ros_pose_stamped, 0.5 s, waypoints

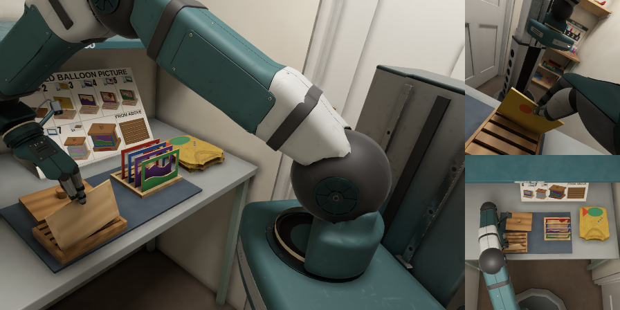R 398 -302 144, -30 -8 -95, -53 84 9, 0, tips 15 39 125, 16 54 126, 6 45 64. Base. Camera 305 258 534, -33 -83 -44, -94 30 15
pose: {position: {x: 0.3982, y: -0.3018, z: 0.1439}, orientation: {x: 0.282, y: -0.947, z: -0.002, w: 0.156}}
gripper: {position: 0.0000}
thumb: {thumb_x: 0.0152, thumb_y: 0.0393, thumb_z: 0.1246}
index: {index_x: 0.0162, index_y: 0.0537, index_z: 0.1261}
middle: {middle_x: 0.0062, middle_y: 0.0450, middle_z: 0.0640}
base: {forward: 0.0000, left: 0.0000, turn_left: 0.000}

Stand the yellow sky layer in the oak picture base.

pose: {position: {x: 0.3860, y: -0.3108, z: 0.1335}, orientation: {x: 0.283, y: -0.949, z: -0.009, w: 0.137}}
thumb: {thumb_x: 0.0158, thumb_y: 0.0469, thumb_z: 0.1223}
index: {index_x: 0.0177, index_y: 0.0461, index_z: 0.1232}
middle: {middle_x: 0.0061, middle_y: 0.0450, middle_z: 0.0639}
base: {forward: -0.0001, left: 0.0000, turn_left: 0.000}
